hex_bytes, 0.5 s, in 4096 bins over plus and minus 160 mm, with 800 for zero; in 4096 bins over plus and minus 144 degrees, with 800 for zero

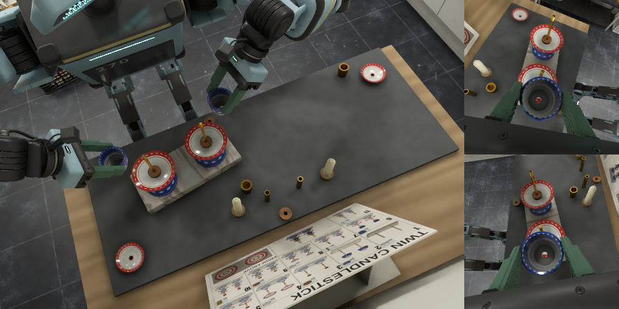R -308 669 324, 55 77 33, 53 -1 -85, 56. L -82 670 465, -54 77 -34, -53 0 85, 56. Base. Camera 916, -7 90 44, 100 8 0

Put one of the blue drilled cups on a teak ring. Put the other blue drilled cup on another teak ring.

9E07FD9A280080080095F9387FB90780380580294B800800800
